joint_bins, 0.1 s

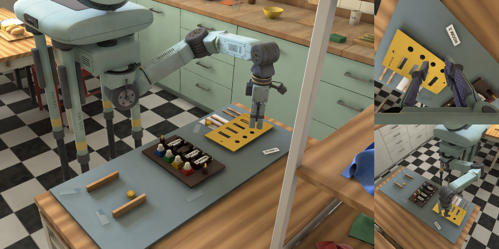R joints -77 115 81 88 65 100 -53, 681 253 107, -1 0 -100, 63 -78 -1, 36. Torso joints 568. Base. Camera 1330 -679 770, -62 58 -53, 67 74 1

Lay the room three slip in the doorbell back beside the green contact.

140 128 137 115 128 126 104 76 128 128 128 128
